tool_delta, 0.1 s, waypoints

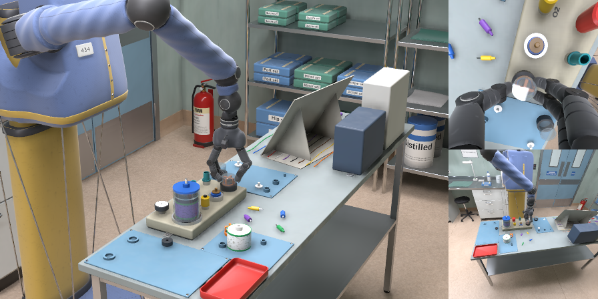R 14 999 2196, -1 100 0, -96 -1 30, 38, tips 0 -31 176, 15 29 178, -15 30 178. Base. Camera 1052, 0 38 92, 100 0 0

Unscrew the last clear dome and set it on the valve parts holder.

R499501499500500470485t500534486i500477492m500474491 B500499500
